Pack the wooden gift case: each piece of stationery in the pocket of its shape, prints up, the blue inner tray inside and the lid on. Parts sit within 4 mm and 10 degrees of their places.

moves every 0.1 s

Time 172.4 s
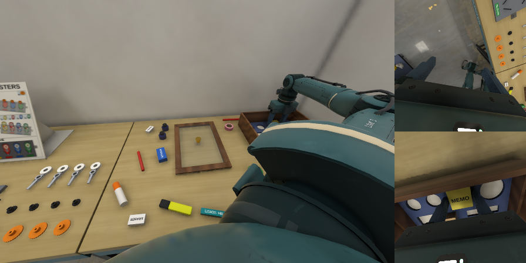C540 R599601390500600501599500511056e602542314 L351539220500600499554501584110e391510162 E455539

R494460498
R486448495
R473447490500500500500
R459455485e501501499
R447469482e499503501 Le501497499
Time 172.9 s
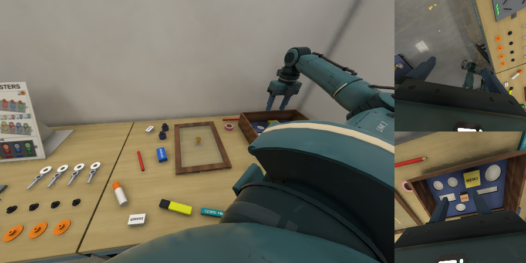C540 R586576385500600502599500510056e603540313 L351539220500600499554501584110e391509162 E455539

R439482480e498503503
R437494479500499501492
R436503478499497501500
R435508478499496501500
R435512478499495500500
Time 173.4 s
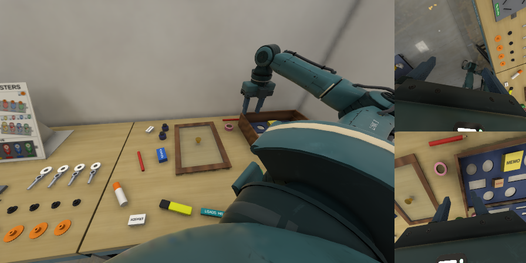C540 R554575374500600502599500514048e601541316 L351539220500600499554501584110e391509162 E455539

R437513477499495500500
R436514477499494501500
R436513478500494501500
R437513478500495501500
R437514478500495501500
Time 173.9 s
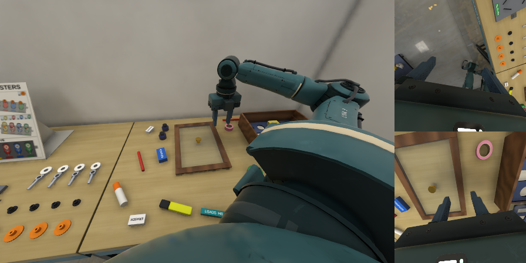C540 R521582362500600502597500524048e591540329 L351539220500600499554501584110e391509162 E455539

R437514478499495501500
R438513478499494501500e457499531 Le500500500
R438513479500494501500
R438512479500495500500
R438513478500495500500
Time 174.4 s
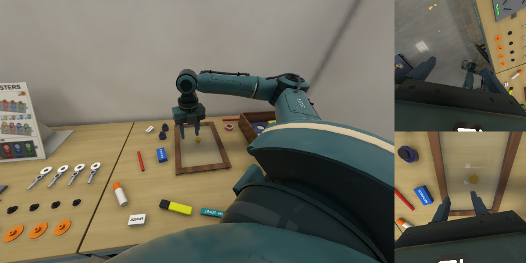C540 R488589350500600501594500533048e567540345 L351539220500600499554501584110e391509162 E455539

R438513479500496501500
R441513480500497501500
R450512483e450501508
R464512487e465501503
R479508493
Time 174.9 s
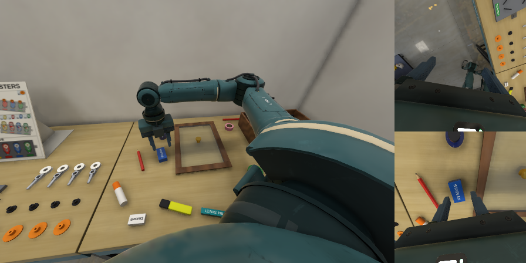C540 R463595341499600501593500537048e539542351 L351539220500600499554501584110e392509162 E455539

R492504498
hold
hold
R500500500
R500506500
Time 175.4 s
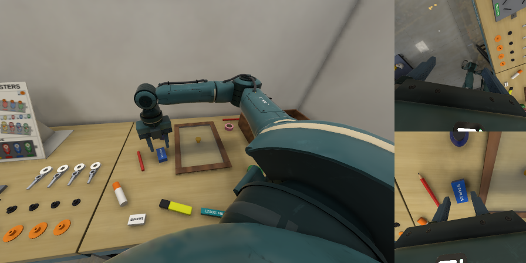C540 R461596341499600501593501537048e537542351 L351539220500600499554501584110e391509162 E455539

R501515499
R501521499
R501519500
R500514500
R500507500
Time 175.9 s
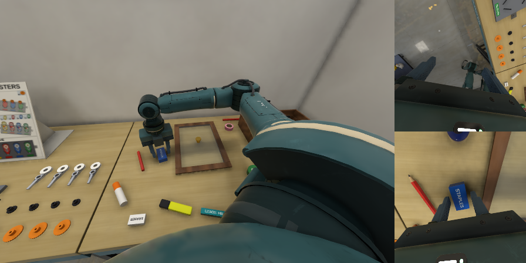C540 R462604341499600501593501537048e537546351 L351539220500600499554501584110e391509162 E455539

R500503500500500500478
hold
hold
hold
hold
hold
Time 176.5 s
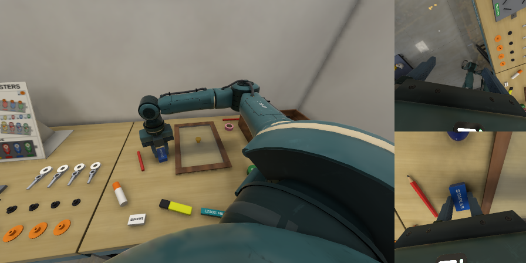C540 R462605341499600501593501537033e537546351 L351539220500600499554501584110e391509162 E455539

R505493501500500500492
R513482503
R529474508500497500500
R547474513500493500500
R560478517500487500500
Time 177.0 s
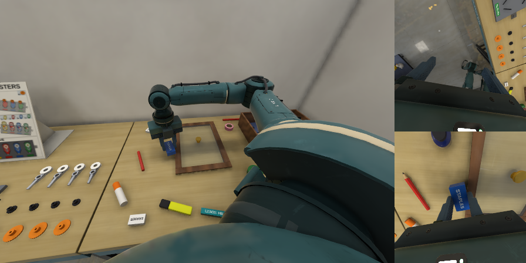C540 R473596344498600501591501541033e550543350 L351539220500600499554501584110e392509162 E455539

R564482517500482500500
R565485517500478499500
R566486517500476499500
R567488518500475499500
R566489518500475499500
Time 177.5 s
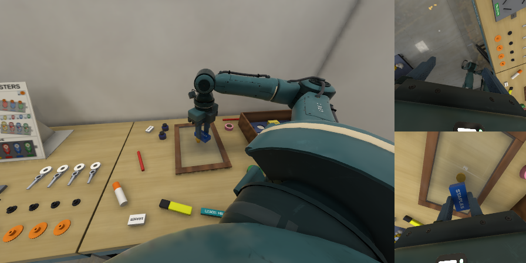C540 R507588353498600501569500572033e582541336 L351539220500600499554501584110e391509162 E455539

R566489518500474499500
R566489518500474499500
R566489518500475499500e532501462 Le499500500
R566489518500475499500e526504465
R565489518500475500500
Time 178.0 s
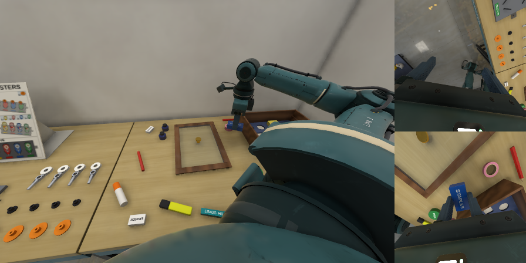C540 R542583363499600501530499595033e601541316 L351539220500600499554501584110e391509162 E455539

R566489518500475499500
R562493517501477499500
R552501514501482499500
R538518511500487499500e506503488 Le500499500
R523540507500491499500e503504491
